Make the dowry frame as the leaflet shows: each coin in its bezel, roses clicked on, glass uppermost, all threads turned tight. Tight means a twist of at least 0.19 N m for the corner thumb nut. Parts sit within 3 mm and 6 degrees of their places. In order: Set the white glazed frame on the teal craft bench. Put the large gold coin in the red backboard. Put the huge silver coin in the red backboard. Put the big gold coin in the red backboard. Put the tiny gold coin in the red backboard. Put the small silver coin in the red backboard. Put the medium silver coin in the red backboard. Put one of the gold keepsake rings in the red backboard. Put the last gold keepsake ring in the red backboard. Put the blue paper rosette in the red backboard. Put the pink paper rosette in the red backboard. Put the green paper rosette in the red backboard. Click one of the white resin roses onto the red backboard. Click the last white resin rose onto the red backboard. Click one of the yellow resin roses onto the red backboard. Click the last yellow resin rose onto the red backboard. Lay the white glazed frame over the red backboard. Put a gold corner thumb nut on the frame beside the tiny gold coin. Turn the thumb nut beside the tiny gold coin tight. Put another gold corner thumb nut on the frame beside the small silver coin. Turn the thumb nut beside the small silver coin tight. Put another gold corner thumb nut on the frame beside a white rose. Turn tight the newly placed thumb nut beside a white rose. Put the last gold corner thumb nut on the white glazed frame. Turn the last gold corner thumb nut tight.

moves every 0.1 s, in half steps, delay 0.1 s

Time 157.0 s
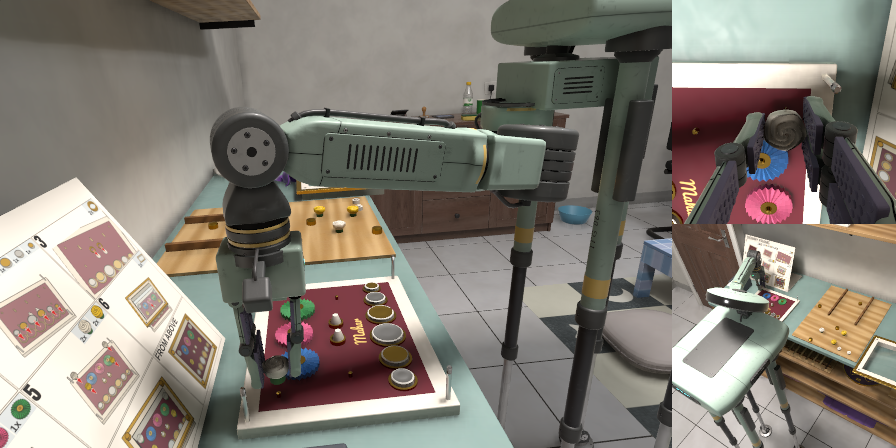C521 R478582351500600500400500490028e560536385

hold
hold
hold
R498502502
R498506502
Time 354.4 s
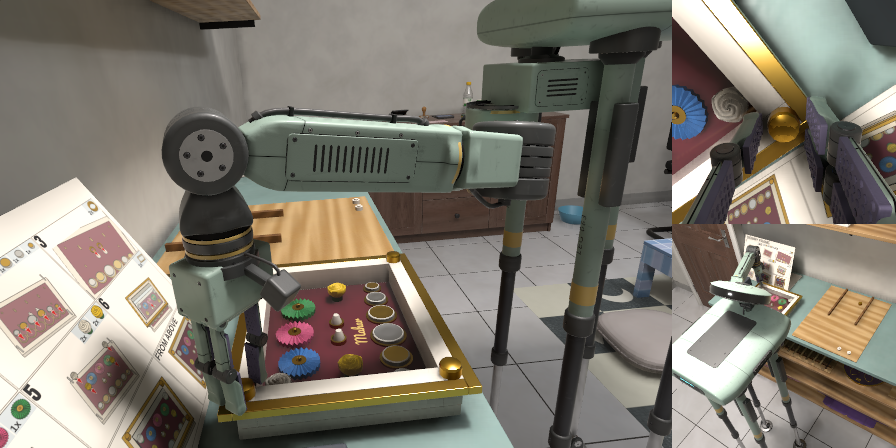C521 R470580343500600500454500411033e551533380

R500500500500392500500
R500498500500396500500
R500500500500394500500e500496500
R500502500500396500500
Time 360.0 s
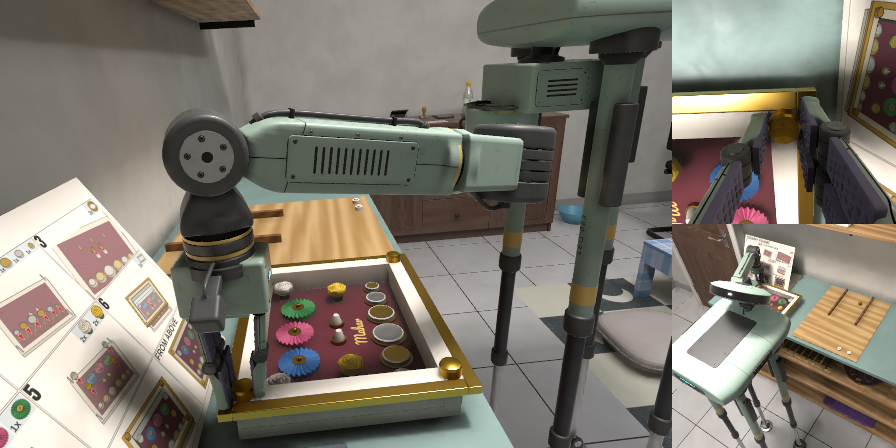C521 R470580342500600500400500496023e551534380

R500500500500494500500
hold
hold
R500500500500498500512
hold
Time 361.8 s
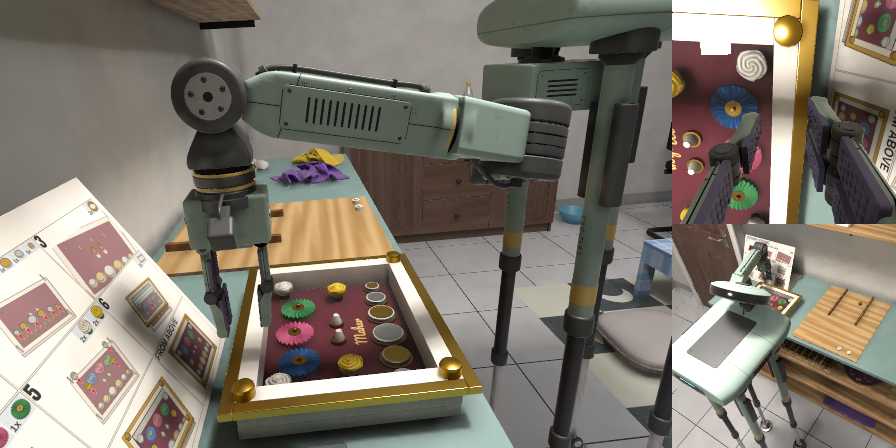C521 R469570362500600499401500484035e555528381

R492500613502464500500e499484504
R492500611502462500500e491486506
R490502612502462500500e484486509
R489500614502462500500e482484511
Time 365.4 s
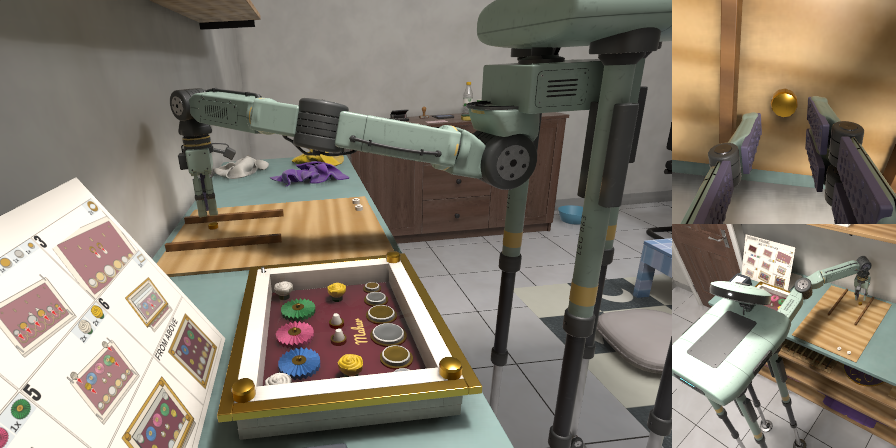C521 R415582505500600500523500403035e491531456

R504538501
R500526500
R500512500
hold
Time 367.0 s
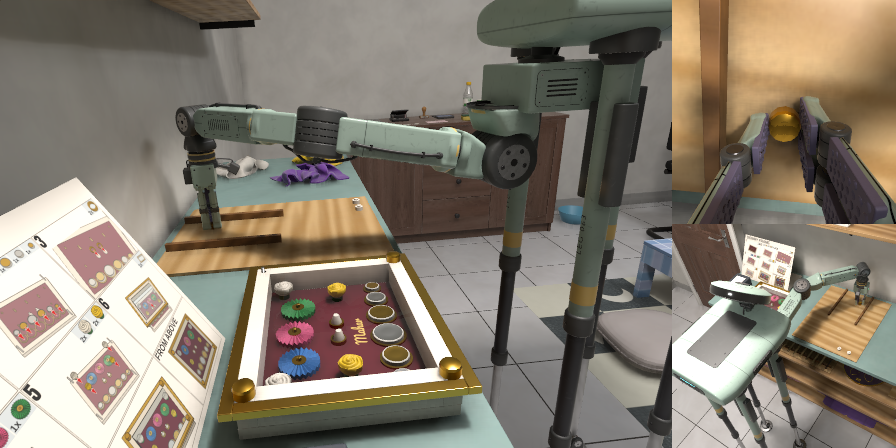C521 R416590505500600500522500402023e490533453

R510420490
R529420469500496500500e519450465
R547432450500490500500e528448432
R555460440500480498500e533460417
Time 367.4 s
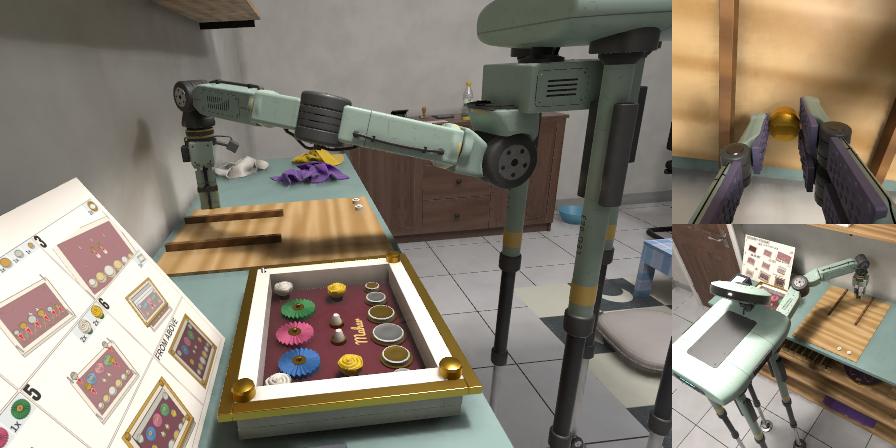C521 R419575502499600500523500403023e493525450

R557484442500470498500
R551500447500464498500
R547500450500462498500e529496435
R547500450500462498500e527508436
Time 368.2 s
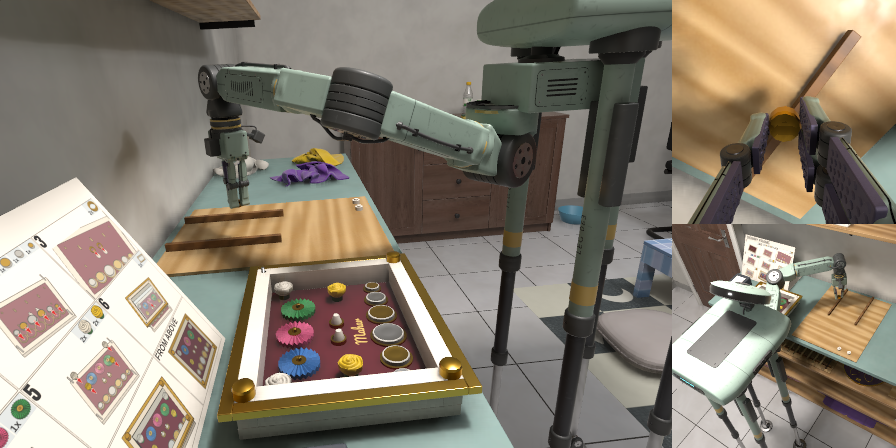C521 R440570479499600500565500424023e508518419

R541502449500462498500
R539502449500462498500
R539500449500462498500
R537500446500462498500
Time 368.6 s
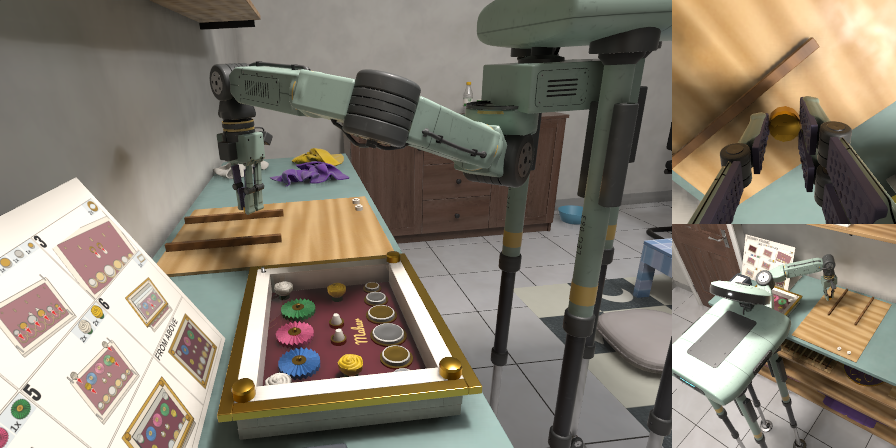C521 R449570468499600500584501446023e516519408

R534500444500462500500
R532500443500462500500e543508460
R530500441500462498500e540516461
R524500440500464498500
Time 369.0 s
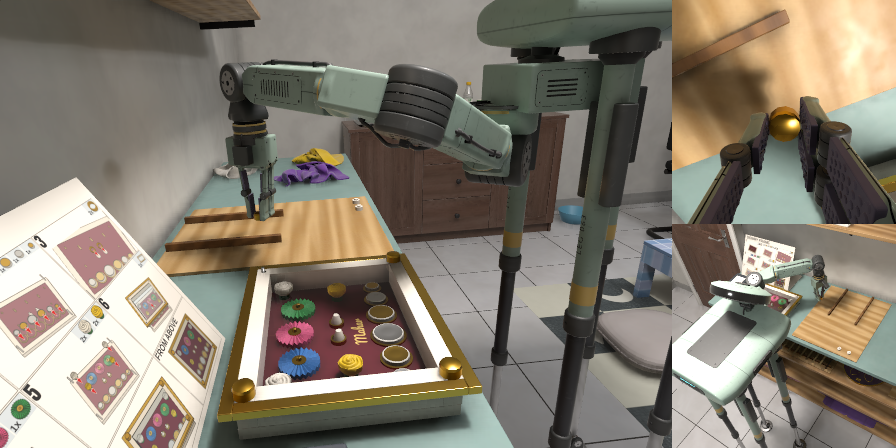C521 R457570456499600500596501473023e526519398

R523500437500462500500
R519500436498462500500
R515500438498462498500
R509500435500462498500
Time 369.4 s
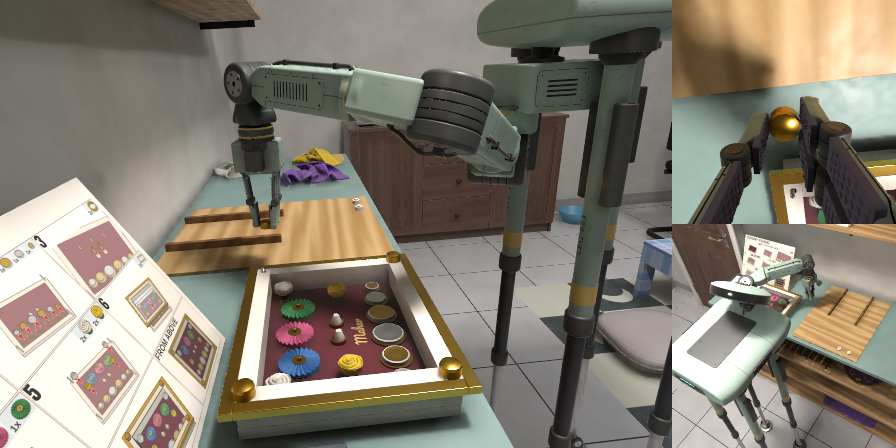C521 R462570443499600500600501501023e536520391

R508500432500464500500e538494483
R507500424500466500500e540494484
R506502418500470500500e538500483
R506506422500482500500e534506484
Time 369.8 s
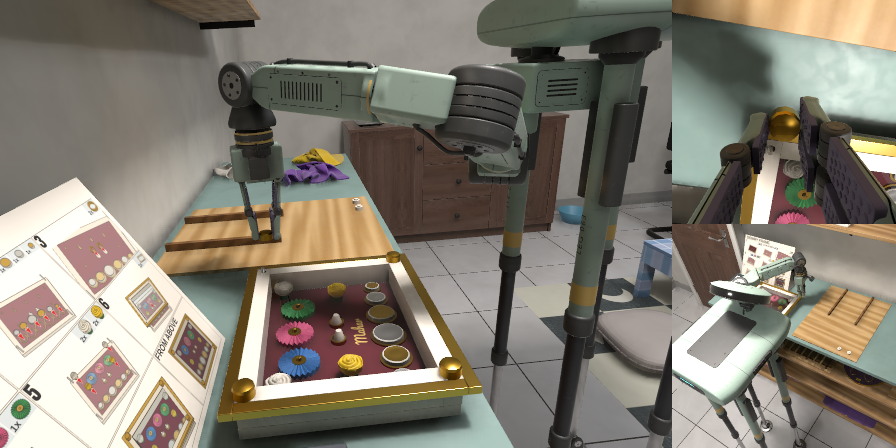C521 R464570428500600500596500528023e544519387

R504512438498492500500
R502516460
R502518482
hold
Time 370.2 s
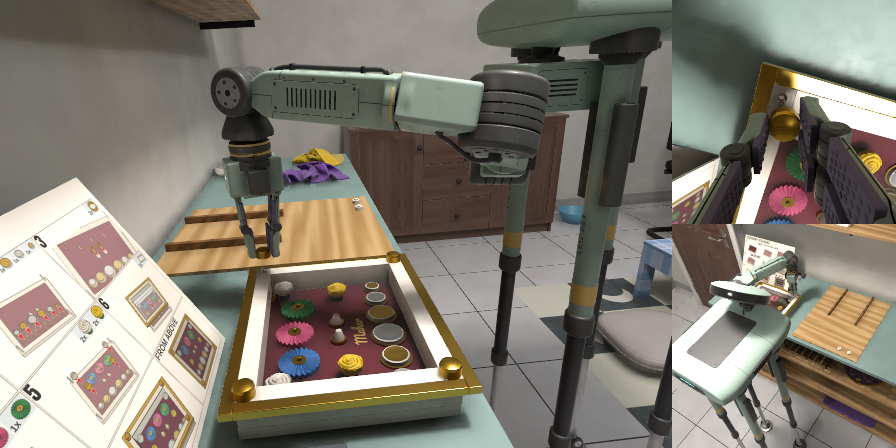C521 R465572414500600500593500536023e550521385

hold
R500500502
hold
hold
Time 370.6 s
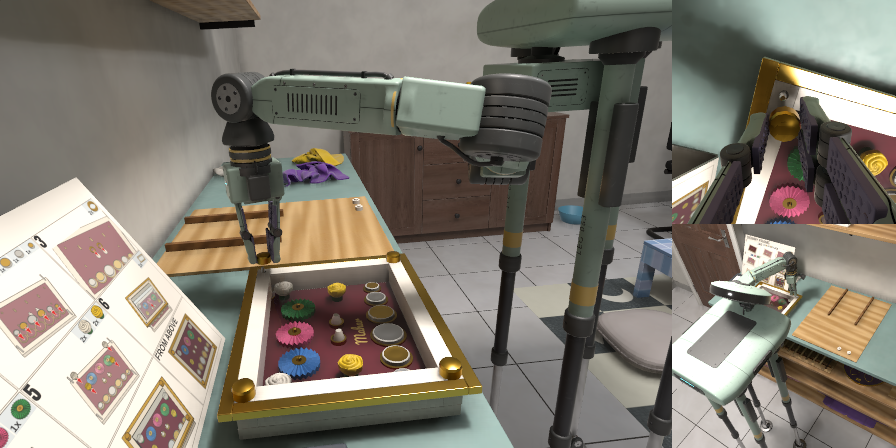C521 R465574414500600500593500536023e550522384

R497500504
R496502507
R496504511
R496504511
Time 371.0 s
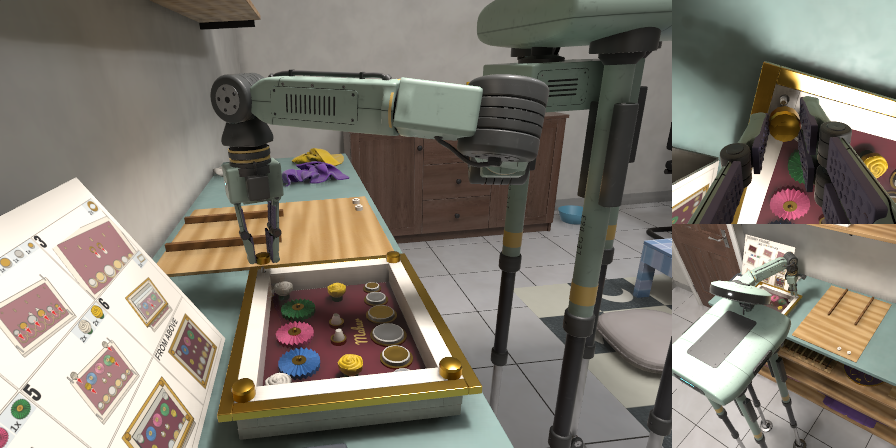C521 R464574415500600500593500536023e549522384

R494504509
R495506507
R497508505
R499510504
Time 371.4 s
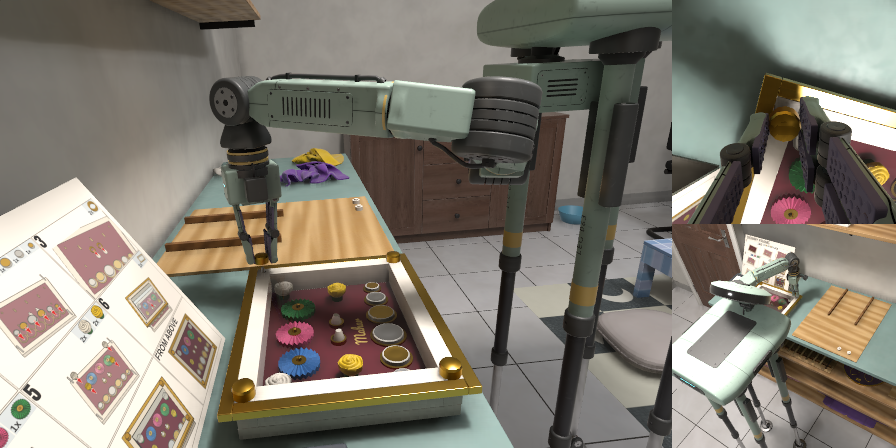C521 R463576417500600500593500536023e547523385

R500510502
R500510500
R500510498
R500510498
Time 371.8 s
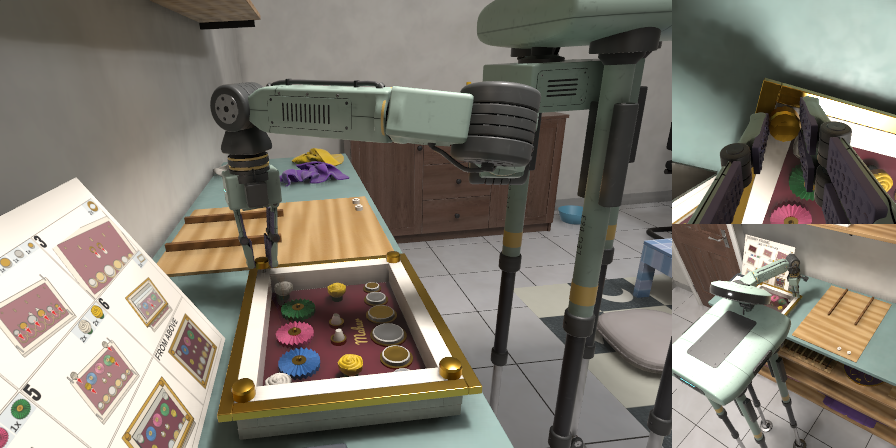C521 R463578417500600500593500536023e547524385

R500510498
R500514498500500500500
R500500500
R500494500
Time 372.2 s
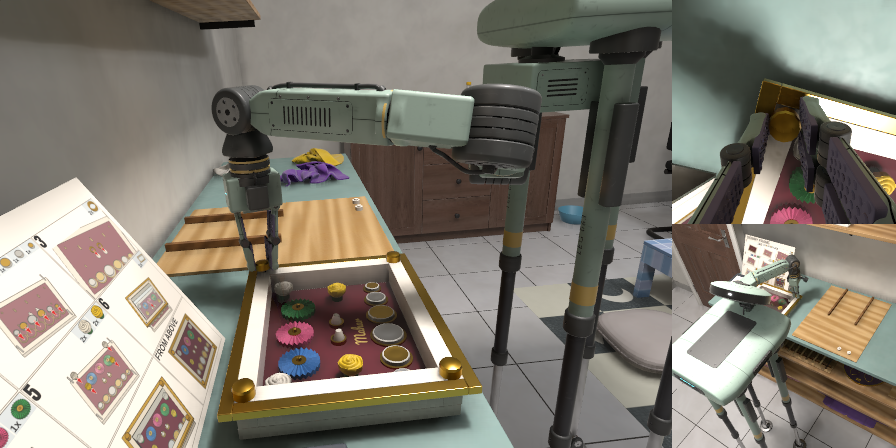C521 R463579417500600500593500536023e547524384

hold
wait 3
R500500500
R500502500
R500504500
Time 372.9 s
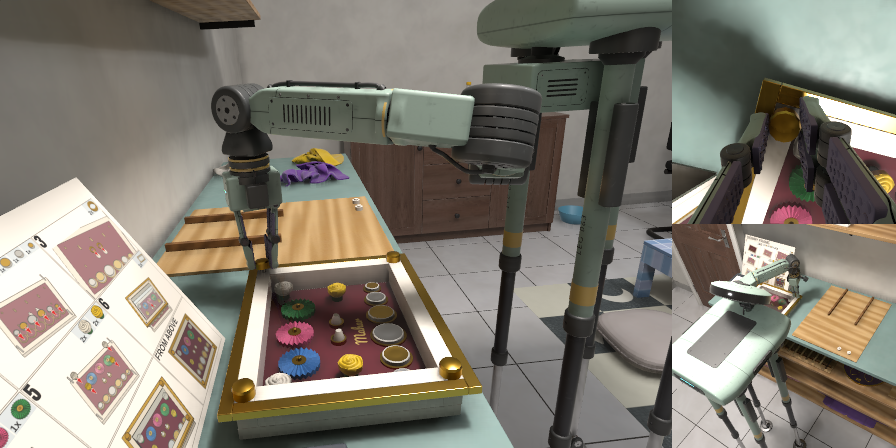C521 R463578417500600500593500536023e547524384

R500506500
R500506500
R500504500
R500504500
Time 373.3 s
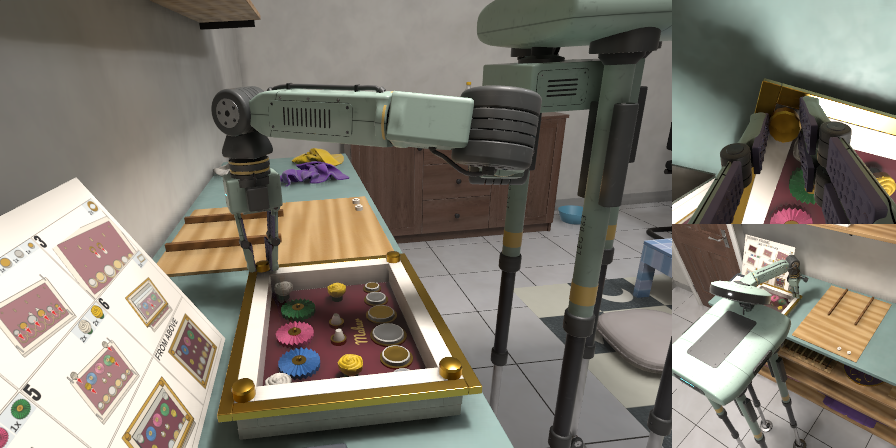C521 R463579417500600500593500536023e547525384

R500506500
hold
R500504500
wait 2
R500506502
R502504500
R502504498
R498506498
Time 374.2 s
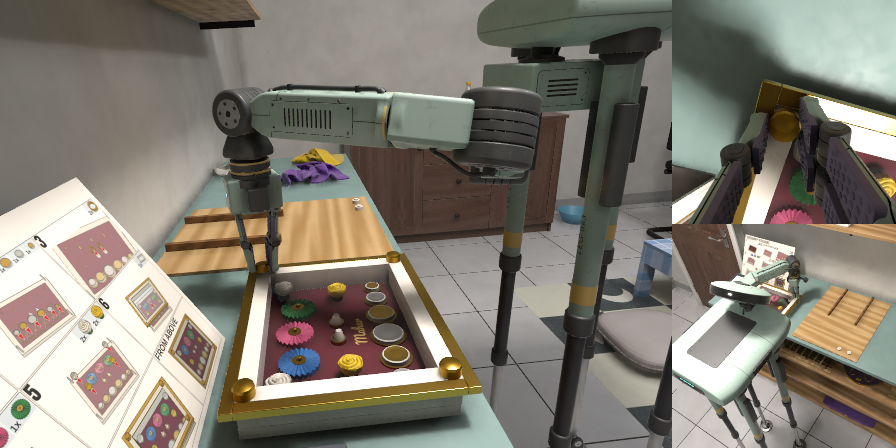C521 R463579417500600500593501536023e547525384

hold
hold
R498504500
R496504501
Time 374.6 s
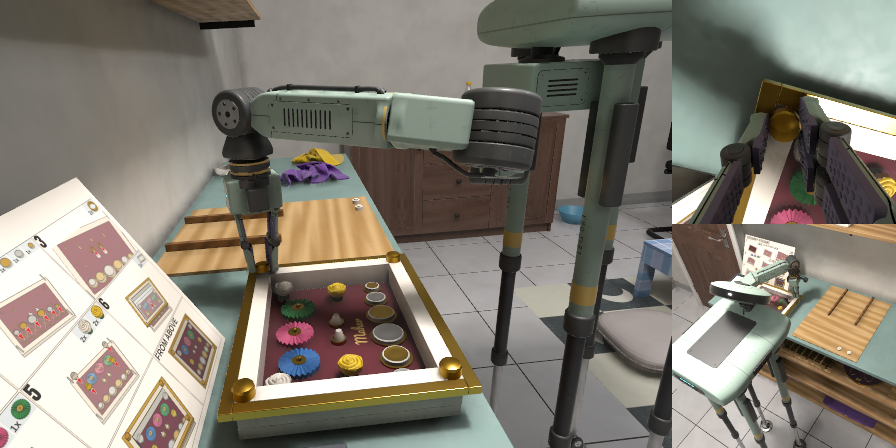C521 R463579417500600500593500536023e547525384

R498506502
R499506504
R501504504
hold
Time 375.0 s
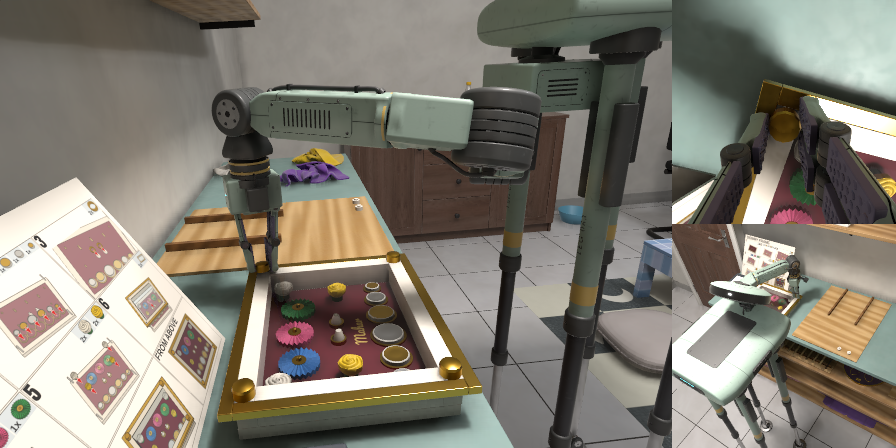C521 R463579417500600499593501536023e547525384

hold
R504506503
R505506503
R506504501
R504504499
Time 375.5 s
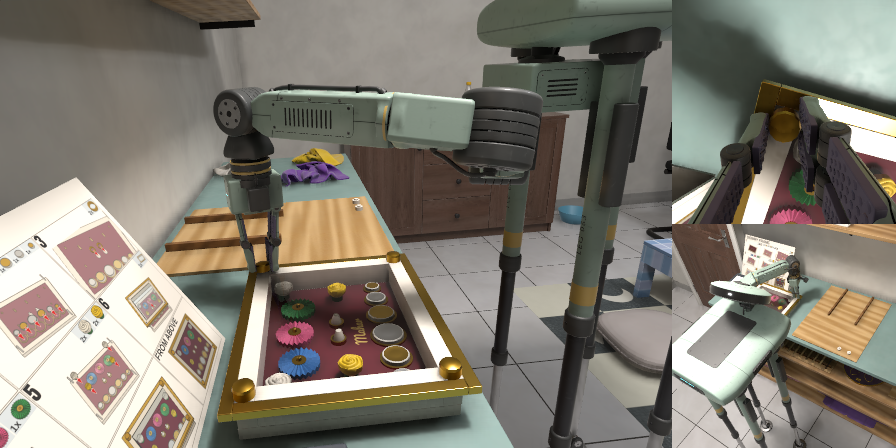C521 R463579417499600499593501536023e548525384

R504506499
R505506497
R505506495
R503506495
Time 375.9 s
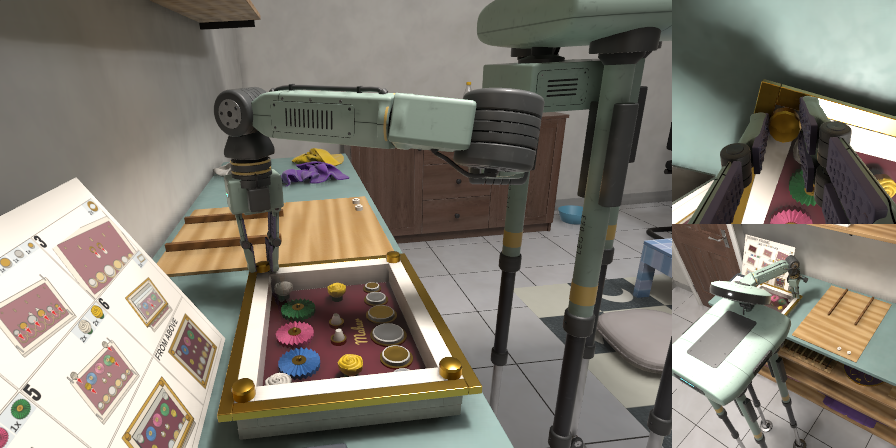C521 R463579417499600500593501536023e548526384

R501506494
R503504495
R503506496
R502506498
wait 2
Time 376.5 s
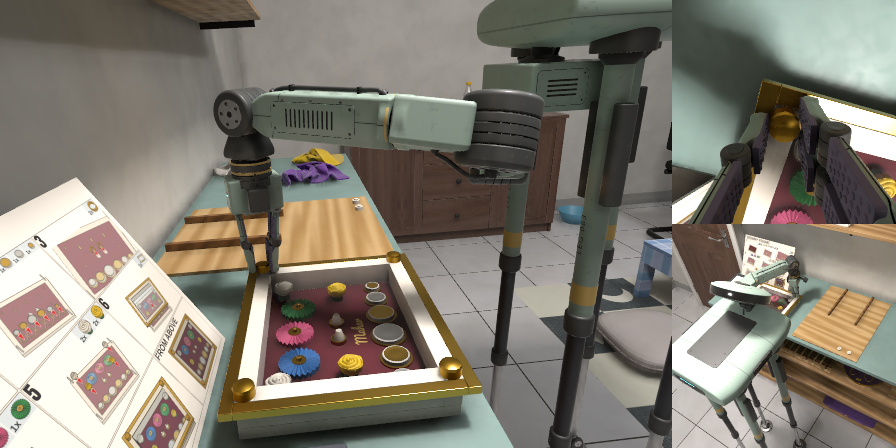C521 R463579417499600500593501536023e548526384

R500506498
R499506496
R497506495
hold
R495506497500500500500
R493506496
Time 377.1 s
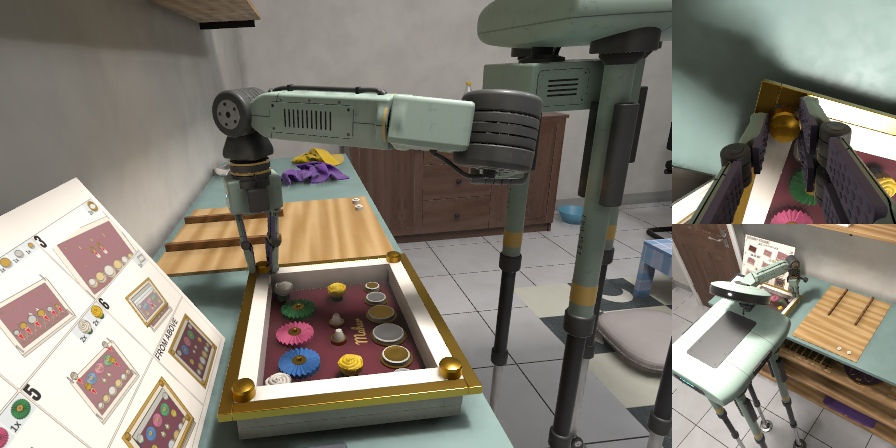C521 R463579417500600500593500536023e547526384

R490506498
R492506498
R496506499
R500504502500502502500
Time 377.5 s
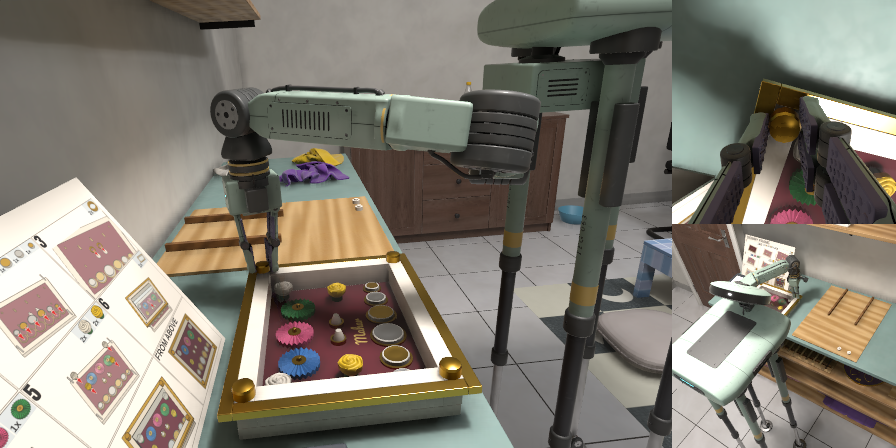C521 R463580417500600500593500536023e547526384

R504504503
hold
R506506501
hold
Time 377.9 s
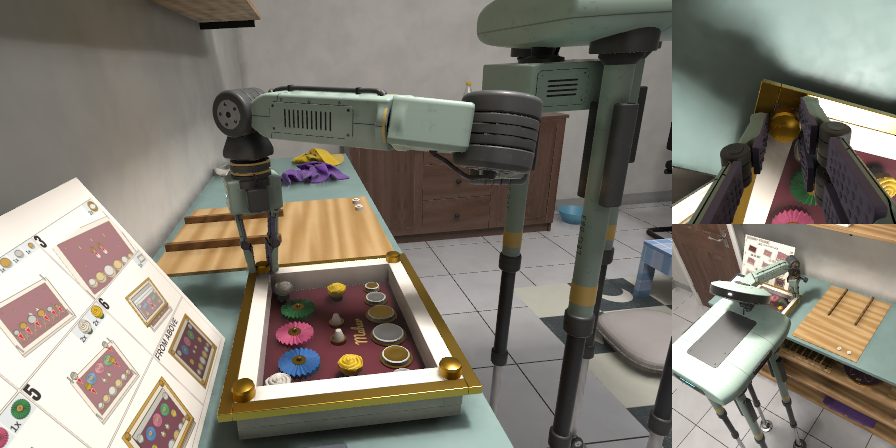C521 R463580417499600500594501535023e547526384

R504504501
R500500500500500500500
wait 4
R500500500500544500500
R500500500498588500500e497520495
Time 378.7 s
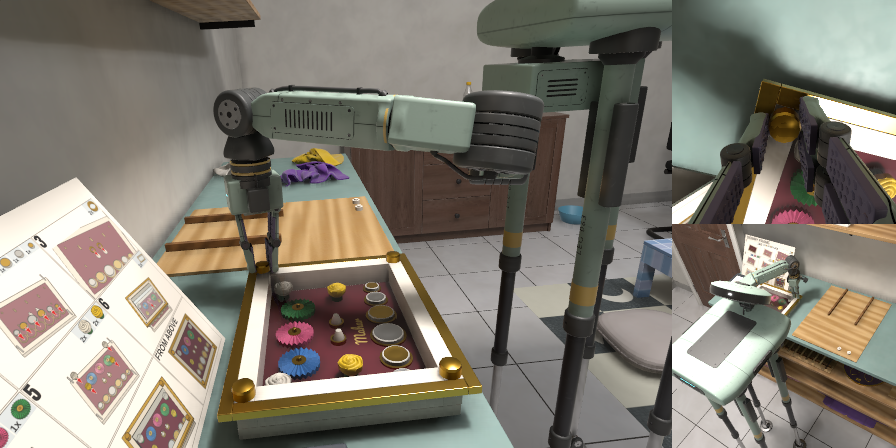C521 R463580417499600500595501531023e548526384

R500500500498602500500
R500500500498606500500e497520495
R500500500498606500500
R500500500498606500500e496518497
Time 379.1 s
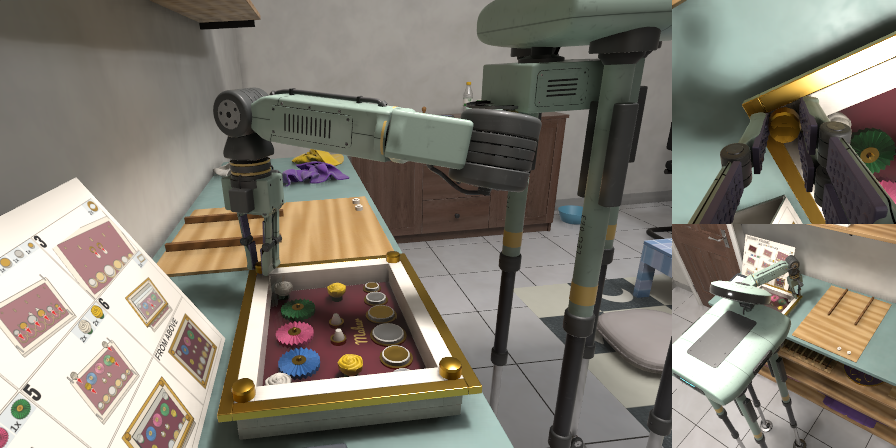C521 R463580417499600500590501457023e547531383

R500500500498606500500
R500500500498606500500e496520497
R500500498498604500500
R500500498498606500500e496514499
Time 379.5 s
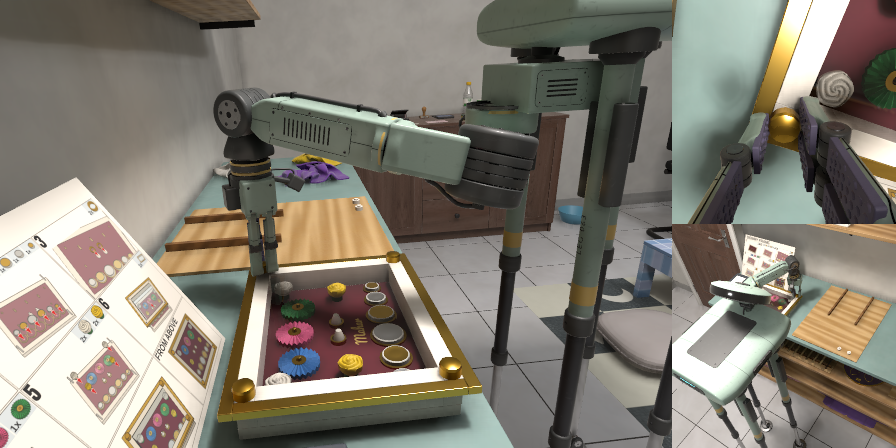C521 R463580417499600500533501406023e546535382

R500500498498606500500e502494500
R500500500496606501500e506480501
R500500498496606501500e500490502
R500500498498606500500
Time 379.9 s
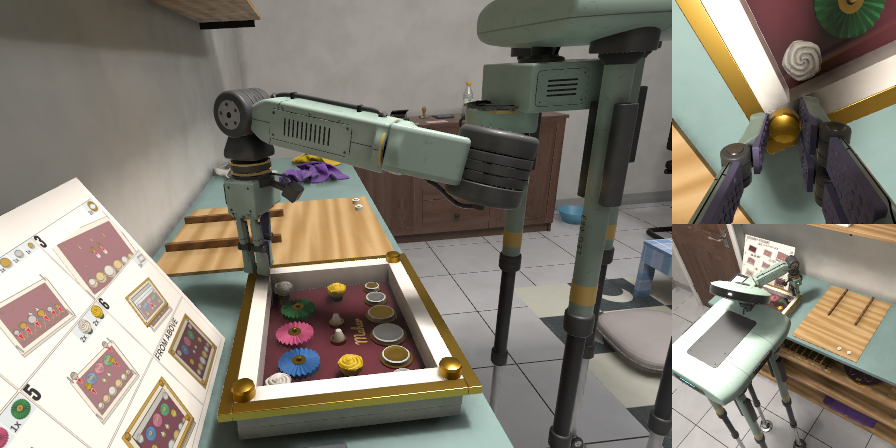C521 R463580417499600500456500410023e546536382

R500500498498606500500e496514499
R500500500498606502500e504486501
R500500500498604502500e506480501
R500500500498606502500
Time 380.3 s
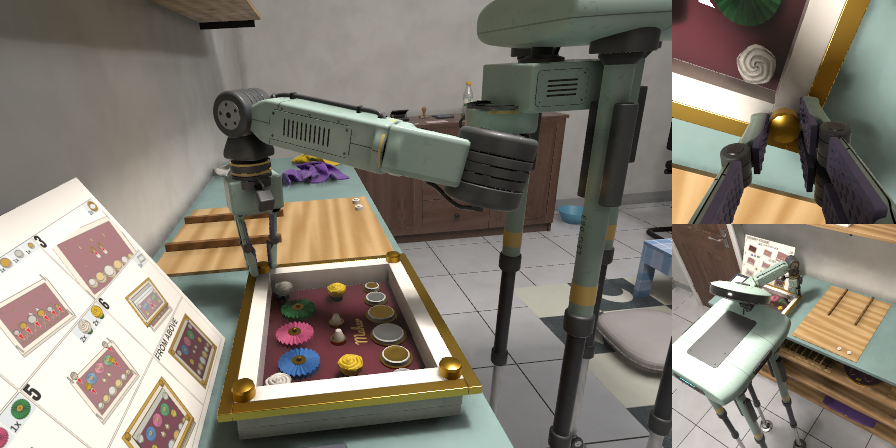C521 R463580417499600500405499469023e546536382

R500500500498606500500e496514499
R500500500498606502500e496514499
R500500500498606502500e504488501
R500500500500606500500e506482501
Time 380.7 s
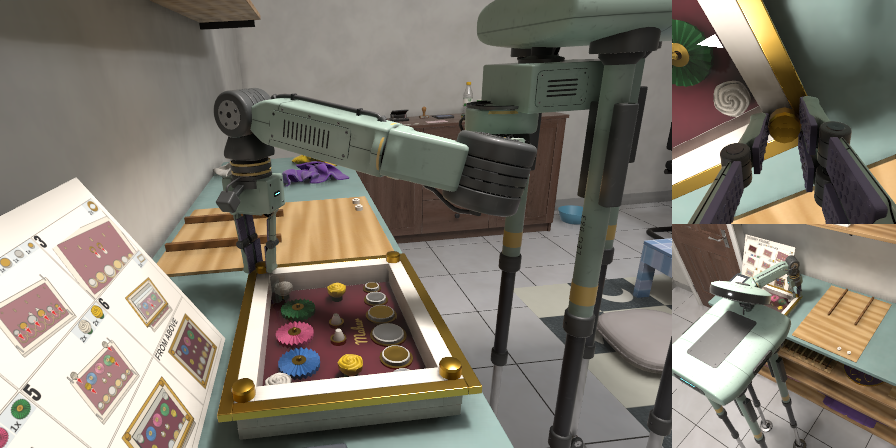C521 R463580417499600500411499546023e545538382

R500500500500604500500
R500500500498606500500e496512499
R500500500498606500500
R500500500500598500510e496514499
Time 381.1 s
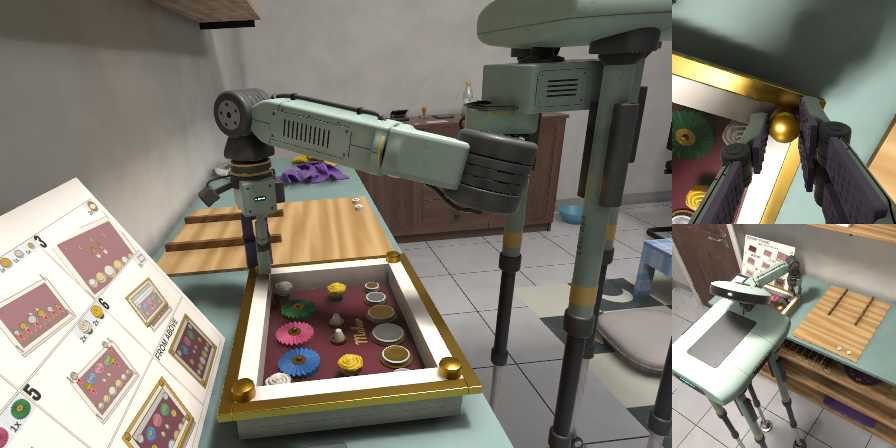C521 R463580417499600500470500596023e545537382

R500500500500560500500
R500500500500524500500
hold
R500502500500492500500
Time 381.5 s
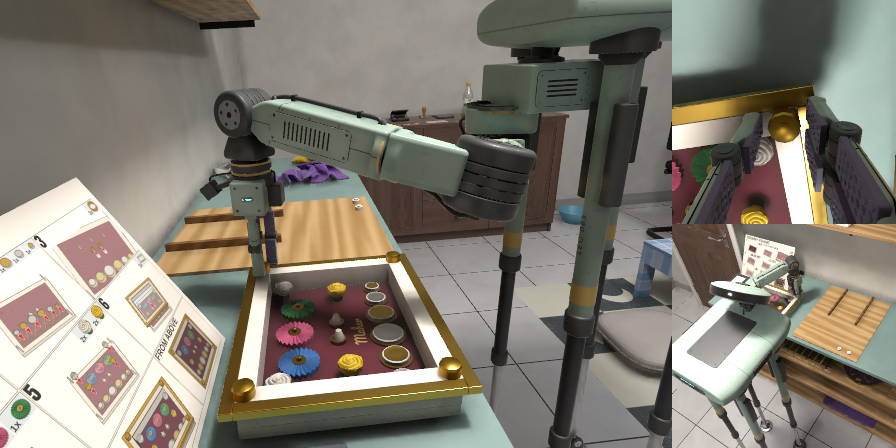C521 R463580417499600500507500600033e545539382

R500502500500456500500
R500500500500416500500e504486501
R500500500500398500500
R500500500502396500500e506480501
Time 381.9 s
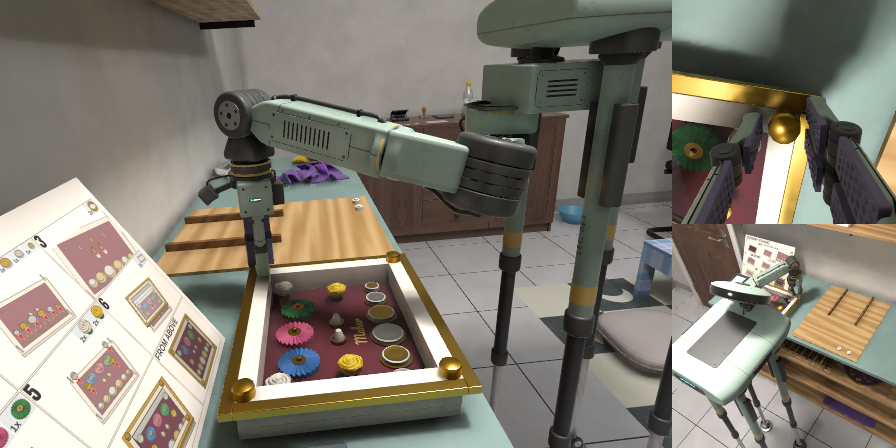C521 R463580417499600500466500594033e545538382

R500500500502394500500
R500498500502394500500e504480503
R500500500502396500500
R500500500502396500500e505478503
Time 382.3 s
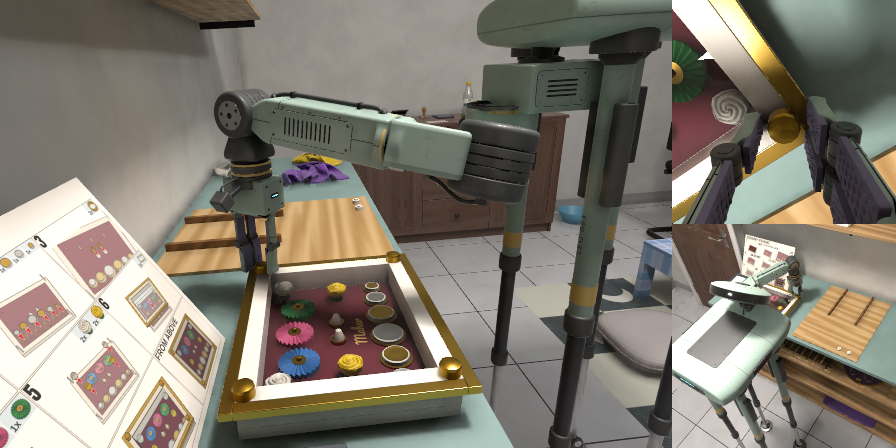C521 R463580417499600500409499542033e546534382

R500500500502396500500
R500498500502396500500e503476505
R500500500502396500500
R500500500500396498500e505476505
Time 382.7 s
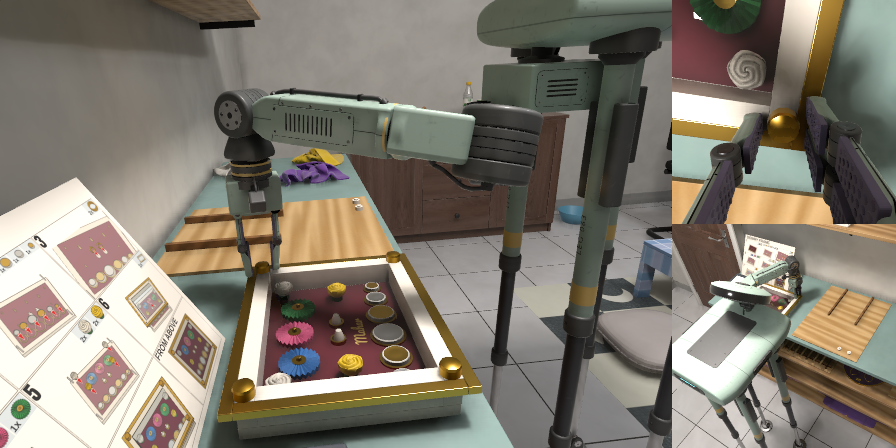C521 R463580417498600500406498465033e547530383

R500500500502396500500
R500498500502396500500e507470507
R500500500502398500500
R500500500502394500500
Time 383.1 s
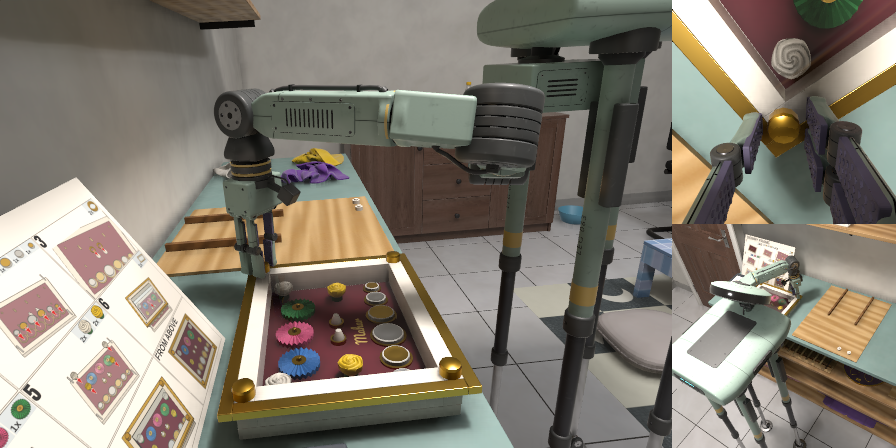C521 R463580417499600500458499409033e548524384

R500502500502394500500e500504498
R500500500502394500500
R500500500502394500500
R500500500502396498500e498502500
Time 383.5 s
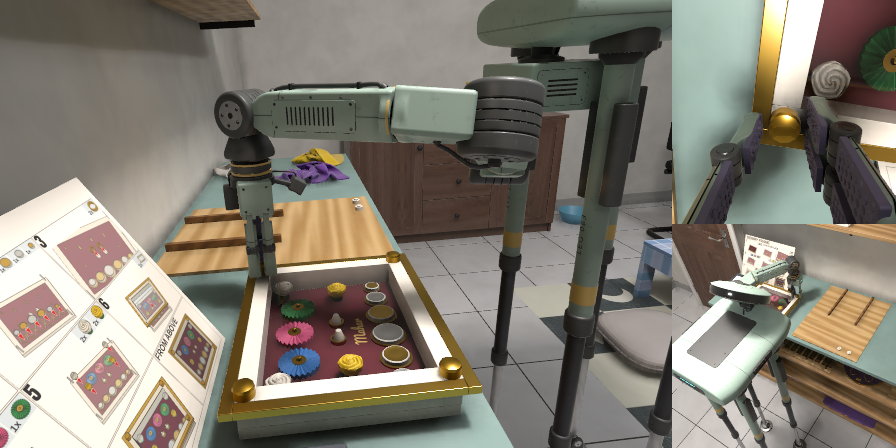C521 R463580417498600500535501406033e549523384

R500498500502396498500
R500500500500394500500e498504500
R502500500500394500500e500508498
R500500500502394500500
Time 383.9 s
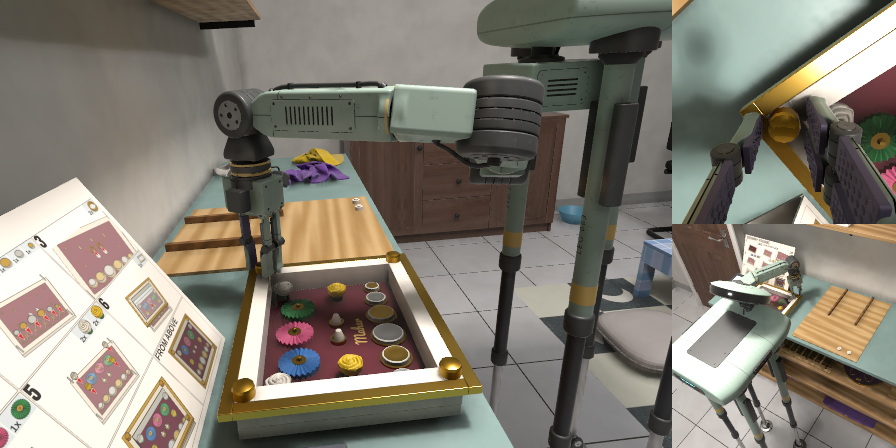C521 R463580417499600500591501458033e548522385

R500500500502396500500e500498500
R500500500502404500500e500504498
R500500500500440500500
R500500498500480500500
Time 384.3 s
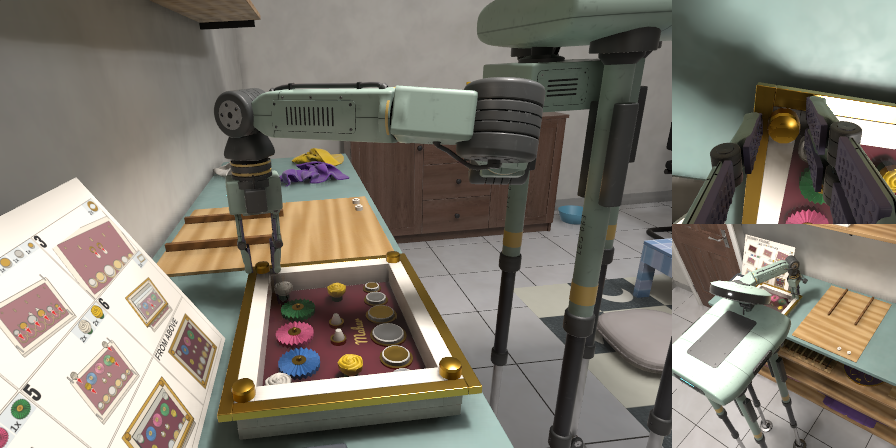C521 R463580417499600500596501530033e549523384

R500500500
R500500500500500500467
hold
hold
